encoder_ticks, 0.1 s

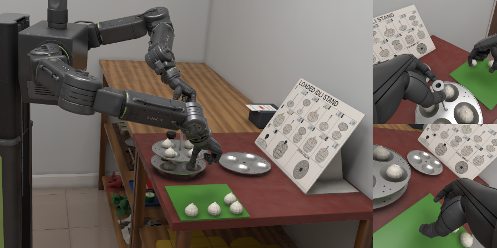R joints 97 65 -110 85 123 -47 -26, 552 -311 104, -15 20 -97, 81 58 0, 33, tips 13 8 104, 12 70 105, 5 37 62, -8 34 55, -18 33 50. L joints 109 9 -104 104 59 -57 120, 489 -148 199, 0 -47 -88, -100 0 0, 10, tips 13 -23 104, 13 -54 105, 6 -37 53, -9 -35 47, -18 -35 43. Torso joints 716. Base. Camera 463 -1672 703, 2 94 -33, 100 1 9
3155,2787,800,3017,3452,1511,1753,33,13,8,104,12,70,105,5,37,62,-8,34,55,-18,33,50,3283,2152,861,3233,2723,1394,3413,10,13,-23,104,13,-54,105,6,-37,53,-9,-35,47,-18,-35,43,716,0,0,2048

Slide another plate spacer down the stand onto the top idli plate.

3155,2787,800,3017,3452,1511,1753,33,13,8,104,12,70,105,5,37,62,-8,34,55,-18,33,50,3275,2151,855,3235,2709,1396,3421,0,14,-34,101,15,-43,102,6,-37,53,-8,-35,47,-18,-35,43,716,0,0,2048
